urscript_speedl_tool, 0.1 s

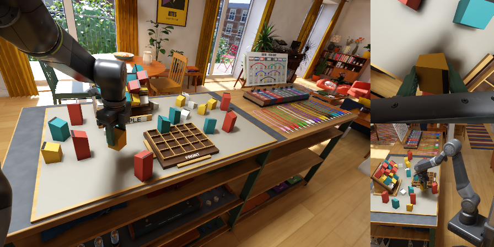R -184 391 500, 0 100 -1, 35 1 94, 44. Base. Camera 515, 7 51 85, 99 -14 0

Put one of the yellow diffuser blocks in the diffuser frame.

speedl(in_tool([-0.061, 0.172, -0.067, -0.06, 0.05, 0.71]), a=5)
rq_move(179)
set_base([0.000, 0.000, 0.00])
